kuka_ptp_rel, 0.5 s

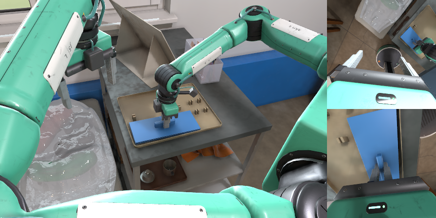R joints 88 20 -106 97 -94 73 18, 548 -23 828, 0 0 -100, -87 50 0, 13. L joints 114 51 -90 104 -70 104 -125, 538 268 1159, 0 0 -100, 0 -100 0, 110. Torso joints 604. Base. Camera 127 510 1530, 46 -57 -68, -75 -66 5

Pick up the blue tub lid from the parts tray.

R: PTP_REL {A1 5.55, A2 2.10, A3 4.10, A4 3.00, A5 5.45, A6 5.34, A7 -5.31}
R: GRIP(0.0)
